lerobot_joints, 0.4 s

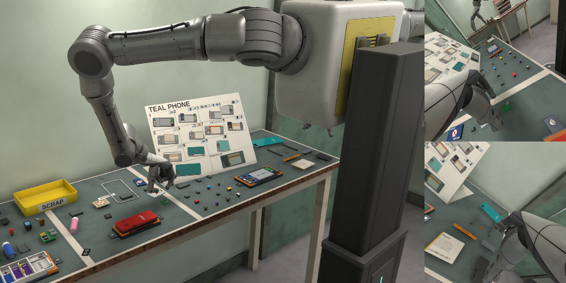R joints -7 95 -57 123 -20 -30 111, 370 -467 131, 0 0 -100, 100 -3 0, 104, tips 9 -10 133, 25 112 135, 7 113 135, -11 113 131. L joints 73 53 -135 93 16 20 40, 487 227 41, -9 0 -100, 0 100 0, 14, tips 16 -29 122, 18 -72 124, 7 -47 81, -11 -44 71. Torso joints 900. Base. Camera -518 901 697, 69 -62 -37, -66 -75 2
{"right_j1.pos": -6.7, "right_j2.pos": 95.4, "right_j3.pos": -56.7, "right_j4.pos": 122.7, "right_j5.pos": -20.5, "right_j6.pos": -30.2, "right_j7.pos": 110.8, "right_grip.pos": 100, "right_thumb_x.pos": 8.8, "right_thumb_y.pos": -10.0, "right_thumb_z.pos": 133.1, "right_index_x.pos": 24.9, "right_index_y.pos": 112.3, "right_index_z.pos": 134.9, "right_middle_x.pos": 6.5, "right_middle_y.pos": 112.7, "right_middle_z.pos": 135.3, "right_ring_x.pos": -11.4, "right_ring_y.pos": 113.1, "right_ring_z.pos": 131.3, "left_j1.pos": 72.8, "left_j2.pos": 53.2, "left_j3.pos": -134.6, "left_j4.pos": 93.4, "left_j5.pos": 16.0, "left_j6.pos": 20.3, "left_j7.pos": 40.1, "left_grip.pos": 13, "left_thumb_x.pos": 16.2, "left_thumb_y.pos": -29.4, "left_thumb_z.pos": 122.2, "left_index_x.pos": 17.5, "left_index_y.pos": -72.2, "left_index_z.pos": 123.8, "left_middle_x.pos": 6.9, "left_middle_y.pos": -46.7, "left_middle_z.pos": 80.6, "left_ring_x.pos": -10.6, "left_ring_y.pos": -43.5, "left_ring_z.pos": 71.4, "t1.pos": 899.6, "forward.pos": 0.0, "left.pos": 0.0, "turn_left.pos": 0.0}

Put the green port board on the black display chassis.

{"right_j1.pos": -6.7, "right_j2.pos": 95.4, "right_j3.pos": -56.7, "right_j4.pos": 122.7, "right_j5.pos": -20.5, "right_j6.pos": -30.2, "right_j7.pos": 110.8, "right_grip.pos": 100, "right_thumb_x.pos": 8.8, "right_thumb_y.pos": -9.9, "right_thumb_z.pos": 133.1, "right_index_x.pos": 24.9, "right_index_y.pos": 112.2, "right_index_z.pos": 134.9, "right_middle_x.pos": 6.5, "right_middle_y.pos": 112.7, "right_middle_z.pos": 135.4, "right_ring_x.pos": -11.4, "right_ring_y.pos": 113.1, "right_ring_z.pos": 131.4, "left_j1.pos": 72.9, "left_j2.pos": 53.1, "left_j3.pos": -134.8, "left_j4.pos": 93.1, "left_j5.pos": 15.9, "left_j6.pos": 20.5, "left_j7.pos": 40.2, "left_grip.pos": 14, "left_thumb_x.pos": 15.8, "left_thumb_y.pos": -29.3, "left_thumb_z.pos": 122.2, "left_index_x.pos": 17.2, "left_index_y.pos": -72.3, "left_index_z.pos": 123.8, "left_middle_x.pos": 6.8, "left_middle_y.pos": -46.8, "left_middle_z.pos": 80.7, "left_ring_x.pos": -10.6, "left_ring_y.pos": -43.5, "left_ring_z.pos": 71.5, "t1.pos": 899.5, "forward.pos": 0.1, "left.pos": 0.0, "turn_left.pos": 0.0}
